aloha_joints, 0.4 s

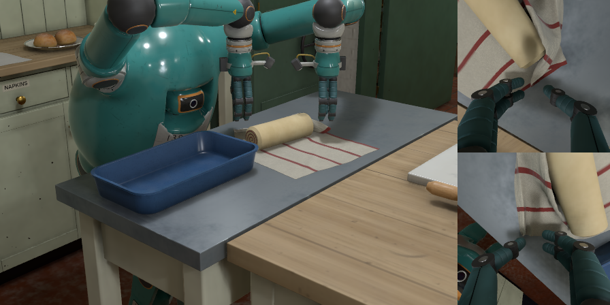R joints 149 55 -89 122 119 -79 128, 364 -34 60, 0 -1 -100, 82 -57 0, 26, tips 0 -21 145, 12 21 146, -12 22 146. L joints 130 60 -77 99 -74 95 -161, 513 107 57, 0 0 -100, -66 76 0, 30, tips 0 24 145, 12 -23 146, -12 -22 146. Torso joints 322. Base. Camera 1376 -1103 521, -65 67 -36, 72 70 -2
[2.276, 1.047, -1.335, 1.721, -1.283, 1.660, -2.802, 0.23, 0.000, 0.024, 0.145, 0.012, -0.023, 0.146, -0.012, -0.022, 0.146, 2.609, 0.960, -1.551, 2.122, 2.072, -1.386, 2.242, 0.20, 0.000, -0.021, 0.145, 0.012, 0.021, 0.146, -0.012, 0.022, 0.146, 0.322, 0.000, 0.000, 0.000]

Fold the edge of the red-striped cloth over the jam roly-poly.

[2.232, 1.047, -1.345, 1.753, -1.321, 1.620, -2.814, 0.23, 0.000, 0.024, 0.145, 0.012, -0.023, 0.146, -0.012, -0.023, 0.146, 2.593, 0.921, -1.595, 2.135, 2.026, -1.326, 2.284, 0.22, 0.000, -0.023, 0.145, 0.012, 0.023, 0.147, -0.012, 0.022, 0.147, 0.321, 0.000, 0.000, 0.000]
